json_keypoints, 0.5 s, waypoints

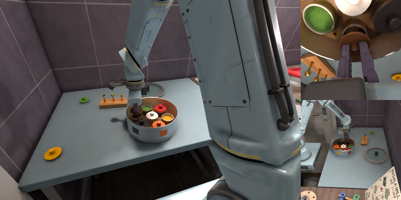R 472 114 83, 0 0 -100, -97 23 0, 14. Camera 17 188 402, 81 -24 -53, -28 -96 0
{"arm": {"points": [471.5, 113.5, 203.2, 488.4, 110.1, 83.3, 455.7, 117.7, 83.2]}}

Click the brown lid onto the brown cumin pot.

{"arm": {"points": [472.0, 112.7, 187.6, 482.3, 110.8, 67.7, 462.8, 115.3, 67.6]}}
